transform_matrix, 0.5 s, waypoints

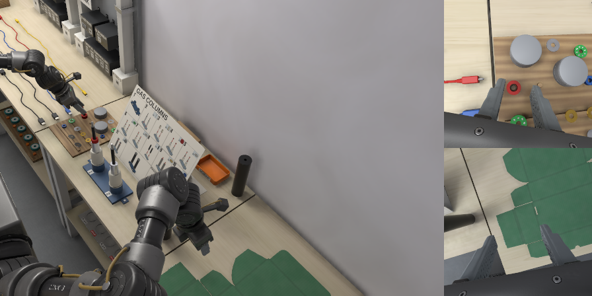R 485 -370 331, 26 0 -97, 0 -100 0, 64. L 523 542 67, 49 -10 -87, -20 -98 0, 37. Camera 117 -787 1255, 48 51 -72, 80 -58 13
right matrix: 0.966 0.005 0.259 0.485 0.005 -1.000 -0.002 -0.370 0.259 0.003 -0.966 0.331; gripper: 0.064
left matrix: 0.849 -0.196 0.490 0.523 -0.170 -0.981 -0.098 0.542 0.500 0.000 -0.866 0.067; gripper: 0.037

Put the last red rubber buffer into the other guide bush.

left matrix: 0.852 -0.175 0.494 0.523 -0.151 -0.984 -0.089 0.546 0.502 0.001 -0.865 0.027
